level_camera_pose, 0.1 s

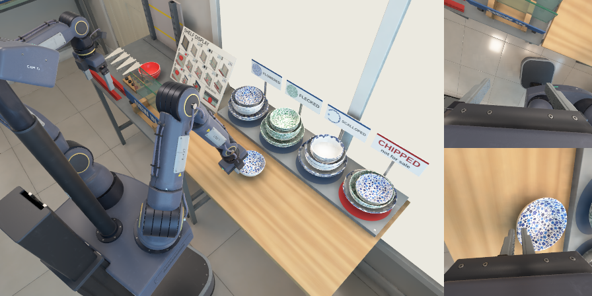R 15 1028 720, 22 96 19, 72 -29 63, 12. L -492 701 906, 0 100 0, 83 0 -56, 110. Base. Camera 1084, -4 78 63, 100 5 0
R504757430522596519572471563012 L377675477500600500583500444110 B500500500

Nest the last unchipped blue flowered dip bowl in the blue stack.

R504759431522596519572471563012
